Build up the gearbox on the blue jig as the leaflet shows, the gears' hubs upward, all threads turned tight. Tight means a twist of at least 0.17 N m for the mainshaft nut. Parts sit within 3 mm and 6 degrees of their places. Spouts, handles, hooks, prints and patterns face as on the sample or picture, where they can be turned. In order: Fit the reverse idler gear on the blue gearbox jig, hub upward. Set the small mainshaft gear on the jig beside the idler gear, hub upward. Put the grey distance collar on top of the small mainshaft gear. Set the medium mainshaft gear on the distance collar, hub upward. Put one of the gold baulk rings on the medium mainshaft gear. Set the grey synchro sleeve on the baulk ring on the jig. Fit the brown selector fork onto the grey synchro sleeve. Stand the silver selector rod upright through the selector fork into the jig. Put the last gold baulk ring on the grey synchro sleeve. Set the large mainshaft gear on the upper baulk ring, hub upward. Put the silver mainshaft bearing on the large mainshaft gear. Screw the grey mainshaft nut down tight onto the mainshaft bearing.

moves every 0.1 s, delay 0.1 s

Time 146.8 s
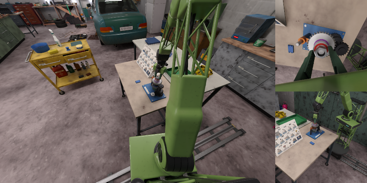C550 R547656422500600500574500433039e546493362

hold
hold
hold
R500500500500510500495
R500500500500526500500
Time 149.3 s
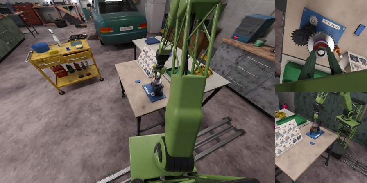C550 R547656422500600500419500558031e546493363

R500500501500541500500
R500500501500541500500
R500500501501541501500
R501500501501541500500
R501500501500540500500
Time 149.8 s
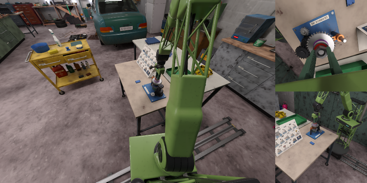C550 R547656422500600500482500598031e546493363

R500500501500541500500
R500500500500541500500
R500500500500541500500
R501500500500541500500
R500500500500541500500
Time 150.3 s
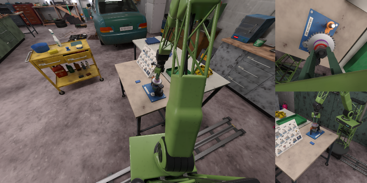C550 R547656422500600500555500583031e546493363

R500500500500541500500
R500500500500540500500
R500500500500531500500
R500500500500517500511
R500500500500507500500
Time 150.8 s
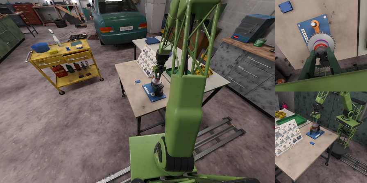C550 R547656422500600500595500532031e546494363

hold
hold
hold
R500500500500488500500
R500500500500471500500
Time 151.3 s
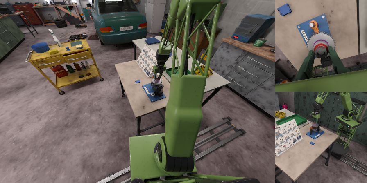C550 R547656422500600500594500535042e546494363

R500500500500461500500
R500500500500459500500
R500500500500459500500
R500500500500459500500
R500500500500460500500
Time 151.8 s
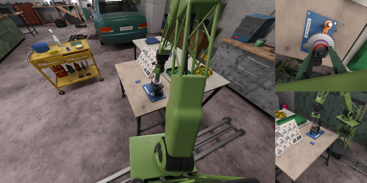C550 R547656422500600500545500589042e546494363

R500500500500460500500
R500500500500459500500
R500500500500459500500
R500500500500459500500
R500500500500459500500
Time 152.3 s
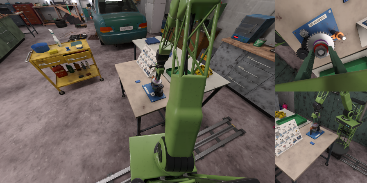C550 R547656422500600500470500595042e546494363

R500500500500459500500
R500500500500460500500
R500500500500460500500
R500500500500459500500
R500500500500459500500
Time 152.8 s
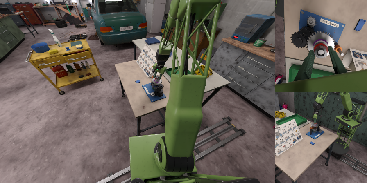C550 R547656422500600500416500555042e546494363

R500500500500459500500
R500500500500459500500
R500500500500459500500
R500500500501460500500
R500500500501460500500
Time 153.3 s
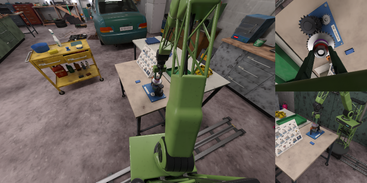C550 R547656422500600500402500481042e546494363

R500500500500459500500
R500500500500459499500
R500500500500459499500
R500499500500459500500
R500500500500459500500
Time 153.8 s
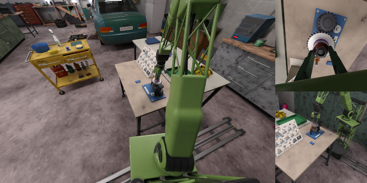C550 R547656422500600500449500414042e546493363

R500500500500460500500
R500500500500460500500
R501500500500459500500
R500500500500459500500
R500500500500459500500
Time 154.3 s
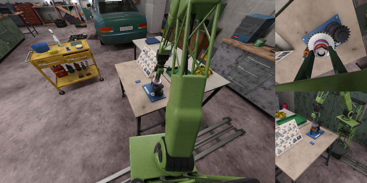C550 R547656422499600500522500403042e546493363

R500500500500459500500
R500500500501461500500
R500500500501472500500
R500500500500485500500
hold
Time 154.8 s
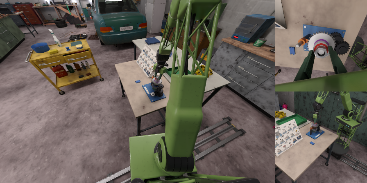C550 R547656422499600501571501430042e546493363

hold
hold
R500500500500500500485
hold
hold
hold
